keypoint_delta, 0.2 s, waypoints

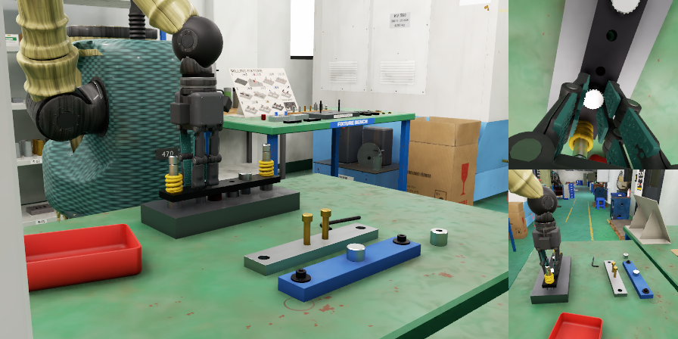R -97 190 905, 0 100 -1, 62 -1 -78, 21. Base. Camera 1125, 0 19 98, 100 0 0

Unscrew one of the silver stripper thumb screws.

R500500499508500477493501525 B500500500
